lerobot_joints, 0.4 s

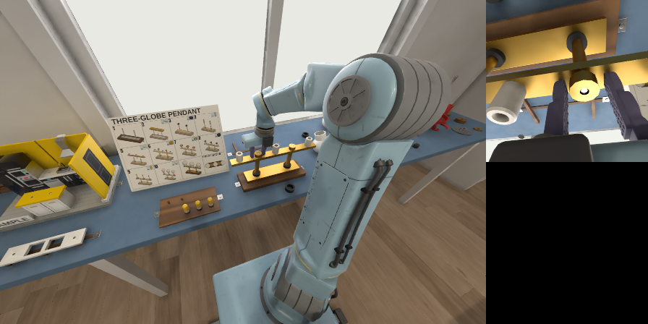R joints 48 12 44 111 -29 71 160, 456 -66 1018, 0 0 -100, -4 100 0, 36. Torso joints 437. Base. Camera 18 158 1429, 69 -23 -69, -32 -95 0
{"j1.pos": 47.6, "j2.pos": 12.3, "j3.pos": 44.4, "j4.pos": 111.4, "j5.pos": -29.3, "j6.pos": 70.7, "j7.pos": 159.5, "grip.pos": 50, "t1.pos": 436.5, "forward.pos": 0.0, "left.pos": 0.0, "turn_left.pos": 0.0}

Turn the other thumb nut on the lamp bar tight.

{"j1.pos": 52.3, "j2.pos": 16.2, "j3.pos": 53.3, "j4.pos": 109.4, "j5.pos": -34.7, "j6.pos": 72.4, "j7.pos": 117.3, "grip.pos": 50, "t1.pos": 437.7, "forward.pos": 0.0, "left.pos": 0.0, "turn_left.pos": 0.0}
